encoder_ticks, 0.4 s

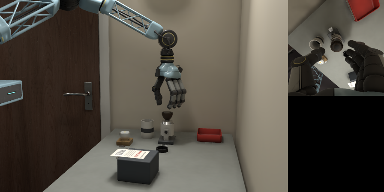R joints -51 55 -37 75 35 61 49, 760 418 1023, 0 0 -100, 77 -64 0, 68, tips 0 -47 176, 30 44 178, 0 44 178, -30 44 178. Torso joints 597. Camera 858 -1001 1272, -14 98 -15, 99 14 0
1462,2679,1626,2897,2443,2741,2609,68,0,-47,176,30,44,178,0,44,178,-30,44,178,597

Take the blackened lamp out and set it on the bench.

1467,2686,1632,2897,2447,2733,2605,61,0,-41,176,30,40,178,0,40,178,-30,41,178,597
